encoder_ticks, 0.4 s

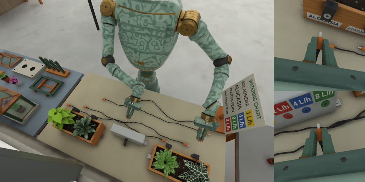R joints 44 -2 -85 70 20 -91 -64, 495 46 66, 74 -8 -67, -9 -100 2, 13. L joints -3 55 -7 92 51 -40 -151, 478 500 107, 73 5 -69, 9 -100 2, 13. Torso joints 473. Base. Camera 766 260 902, -49 -24 -84, -38 92 -4
2553,2023,1084,2844,2281,1011,1323,13,2011,2672,1965,3094,2632,1597,331,13,473,0,0,2048

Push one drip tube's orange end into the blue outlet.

2607,1997,1035,2723,2268,1196,1244,0,2167,2706,1773,2975,2748,1702,193,0,474,0,0,2048
